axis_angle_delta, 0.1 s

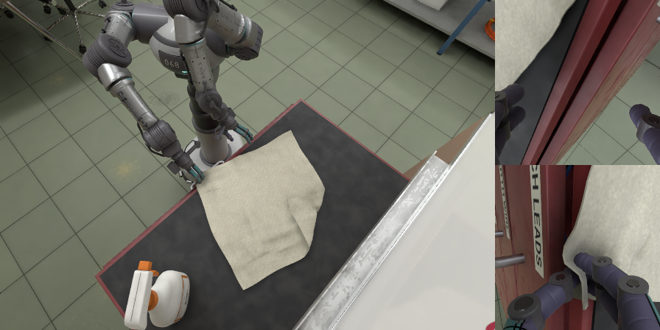R 406 133 910, 22 52 -83, 33 76 56, 0, tips 0 -2 97, 8 3 98, -8 5 98. L 256 220 918, 10 51 -85, -16 -84 -52, 64, tips 0 38 96, 8 -37 97, -8 -37 97. Camera 653 327 1609, -41 -9 -91, -22 98 1

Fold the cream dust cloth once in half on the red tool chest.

right position: 0.1 -0.1 0.0; rotation: 0.09 -0.69 -0.72 0.3; thumb: 0.0 1.8 -1.0; index: 0.0 -1.4 -0.7; middle: 0.0 -1.5 -0.8
left position: 0.0 0.0 0.0; gripper: 6.4; thumb: 0.0 0.0 0.0; index: 0.0 0.0 0.0; middle: 0.0 0.0 0.0
